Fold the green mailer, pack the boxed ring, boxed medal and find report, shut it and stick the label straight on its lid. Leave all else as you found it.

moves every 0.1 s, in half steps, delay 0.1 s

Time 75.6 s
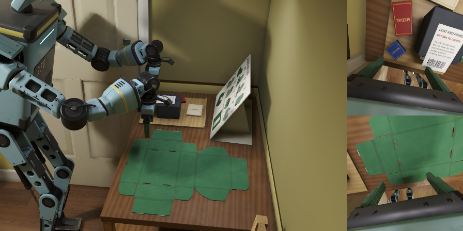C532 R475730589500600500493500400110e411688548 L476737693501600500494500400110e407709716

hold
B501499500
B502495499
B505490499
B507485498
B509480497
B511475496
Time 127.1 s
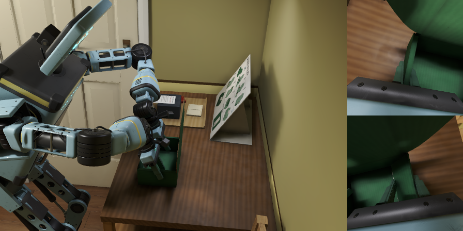C532 R491751541543590495489500401045e443671477 L496758593548588496492500400009e463683666

R508548494501500487496
R507546493500500493500
R503538493499500498493
R503538490
R501536492502500499490
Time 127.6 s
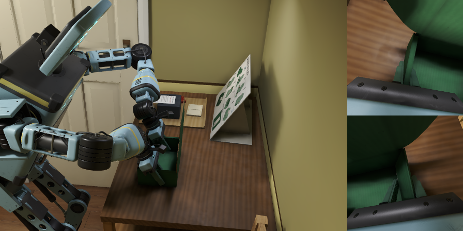C532 R491757540549587494489500401036e444676477 L496758593548587496492500400009e463683666

R502520489
R502506486500500497490
R502502479490498497500
R503498473482498496492e504486512 L503516500
R503498470482500496500
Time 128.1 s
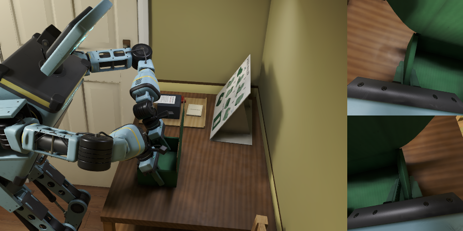C532 R491757538547588491489496401023e444676476 L496758593548587496491500400009e463683666

R503498473485500496500
R504500478
R504502482
R504506485
R504510485
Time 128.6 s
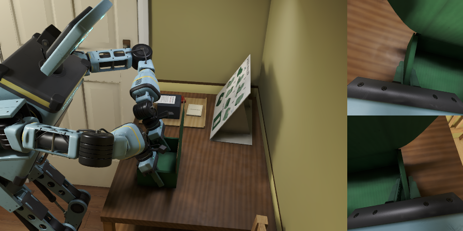C532 R491757535548587486490490401019e444674478 L496758592548588495491499400009e463683666

R504522485
R503532488
R503538488
R503538488
R503538488
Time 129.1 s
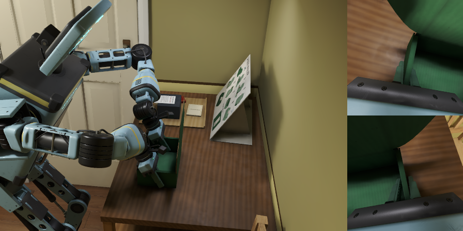C532 R491758535547587485489489401020e444675478 L496758592548588495491499400009e463683666

hold
R505534489
hold
R505530489
R505516489
R505502489
R506496491e498492497
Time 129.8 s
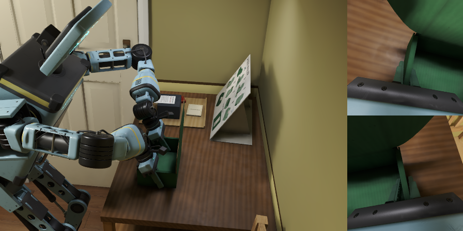C532 R490758535546587485489489401019e444675478 L496758592548588495491499400009e463683666

R507494493
hold
hold
L503516508502498496500
hold
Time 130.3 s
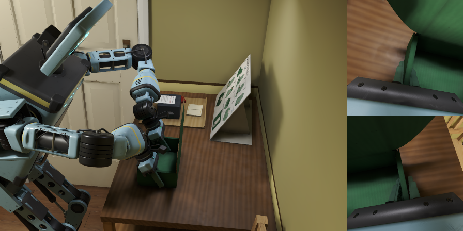C532 R491757534548586485489489401018e444674478 L496758592548587495491499400009e463683666

hold
R500500500500500500500 L502500499500500500500
hold
R502502499
L501500502
hold
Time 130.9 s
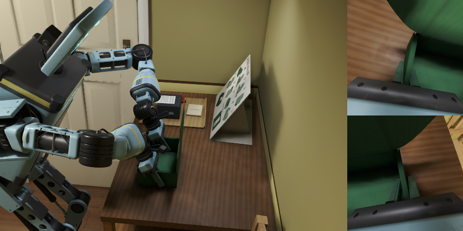C532 R491757535548586485490489401018e444674478 L496758592548588495491499400009e463683666

R500502497 L501504502
R500502493497500500500 L502510506502498496500
R500502490 L503514508501496494500
R501504492497502500500 L503516508
R501506492
R501508492
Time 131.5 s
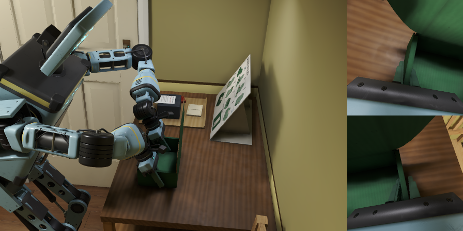C532 R491757534548586484489488401019e444674478 L496758592548588495491499400009e463683666

R501514492
R501526492
R501534492
R500534490
R500534490
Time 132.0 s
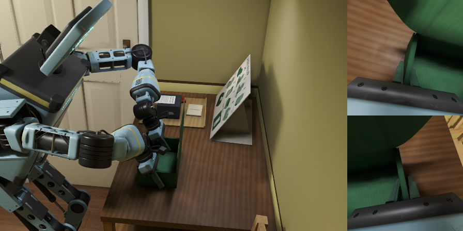C532 R491758534548586485489489401018e444675478 L496758592548588495491499400009e463683666

hold
hold
hold
R504518499511500495504 L506512508501500494513
R505508506521500492508e487508472 L507508507501504494517
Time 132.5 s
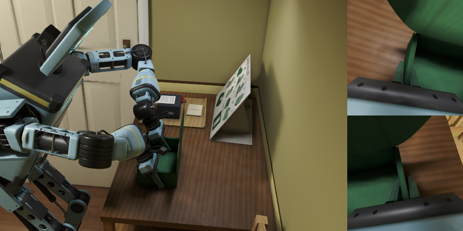C532 R491759535546587486489490401018e444675478 L496758592548588495491499400009e463683666

R505500504516500491500e489502478 L507502507
R503490500506500495500 L506490508500502497500
R494454499503500505500 L496456505502500506500e496466508
R484416502502500513504 L484418499501500514504e493442510
R477400502501500519500 L476400500500500520500e489440513
